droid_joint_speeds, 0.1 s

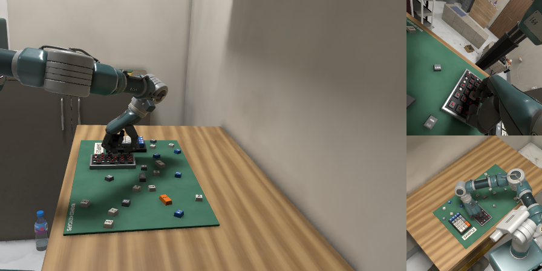R joints 88 16 -103 77 116 -97 -130, 474 -8 31, 7 0 -100, -98 -17 -7, 8, tips 18 30 106, 18 62 105, 6 44 74, -10 40 66, -21 39 59. Torso joints 646. Base. Camera 634 -1065 463, 8 95 -32, 99 -5 9

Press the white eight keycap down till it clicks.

[0.09, 0.09, 0.10, 0.08, 0.09, -0.08, 0.09, 0.90, 0.000, 0.000, 0.000, -0.002, 0.011, 0.011, 0.000, 0.000, 0.000, 0.000, 0.000, 0.000, 0.000, 0.000, 0.000, 0.000, 0.000, 0.000, 0.00]
